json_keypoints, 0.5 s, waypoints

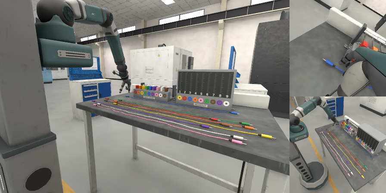R 670 244 65, -10 24 -96, 99 -2 -11, 64, tips 16 -6 124, 15 103 124, 6 44 74. Base. Camera -201 -573 260, 81 56 -20, 57 -82 0
{"arm": {"points": [682.7, 215.0, 180.4, 628.6, 245.2, 69.4, 712.0, 243.2, 59.9], "thumb": [16.4, -5.7, 123.9], "index": [15.5, 102.8, 124.1], "middle": [6.3, 43.6, 73.9]}, "base": [0.0, 0.0, 0.000]}

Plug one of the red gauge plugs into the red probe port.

{"arm": {"points": [709.4, 230.1, 176.9, 647.4, 257.6, 68.3, 735.3, 256.4, 54.3], "thumb": [15.2, -10.0, 124.1], "index": [14.8, 103.6, 124.4], "middle": [6.3, 43.7, 74.0]}, "base": [-0.2, 0.0, 0.000]}
